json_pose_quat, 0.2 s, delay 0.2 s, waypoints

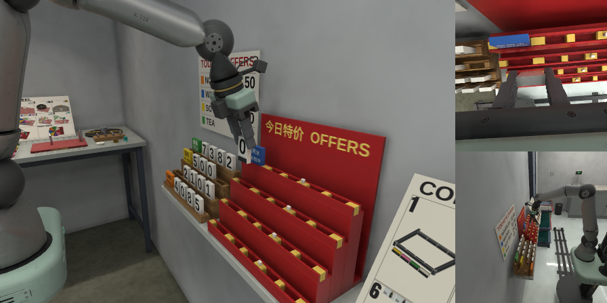R 534 -186 254, 34 0 -94, 0 -100 0, 35. Base. Camera 184 -683 408, 50 82 -28, 85 -52 0
{"arm": {"position": [0.534, -0.186, 0.254], "rotation": [0.002, -0.985, -0.002, -0.173], "gripper": 0.035}, "base": [0.000, 0.000, 0.000]}

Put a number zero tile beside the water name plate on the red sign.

{"arm": {"position": [0.587, -0.229, 0.252], "rotation": [-0.001, -0.985, -0.003, -0.174], "gripper": 0.026}}
